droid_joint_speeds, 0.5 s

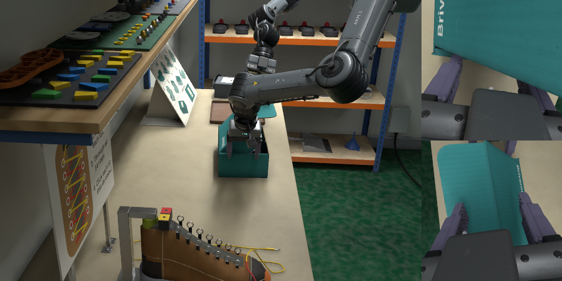R joints 47 36 -83 115 -43 -28 41, 347 30 244, 13 59 -80, 97 8 21, 70. L joints 19 40 -49 91 -59 -28 20, 373 172 94, 4 -34 -94, -100 -8 -1, 75. Torso joints 694. Base. Camera 329 1507 739, 10 -91 -41, -99 -12 1

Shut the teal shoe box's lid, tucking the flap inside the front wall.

[-0.18, -0.06, -0.10, -0.30, 0.30, 0.07, -0.37, 0.25, 0.00, 0.00, 0.00, 0.00, 0.00, 0.00, 0.00, 0.20, 0.000, 0.000, 0.000, 0.000]
